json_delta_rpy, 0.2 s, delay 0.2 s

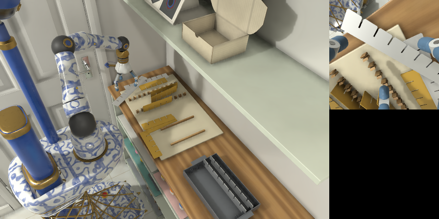R 414 285 95, -9 -2 -100, 94 34 -9, 106, tips 0 -63 147, 52 30 147, -52 30 147. Base. Camera -113 -831 1126, 41 56 -72, 80 -60 -1

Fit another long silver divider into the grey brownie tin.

{"arm": {"position": {"x": 0.1, "y": 0.1, "z": -3.6}, "grip": 0.52, "thumb": {"thumb_x": 0.0, "thumb_y": 4.9, "thumb_z": 0.0}, "index": {"index_x": -6.2, "index_y": -3.8, "index_z": -5.0}, "middle": {"middle_x": 6.0, "middle_y": -3.7, "middle_z": -4.0}}}
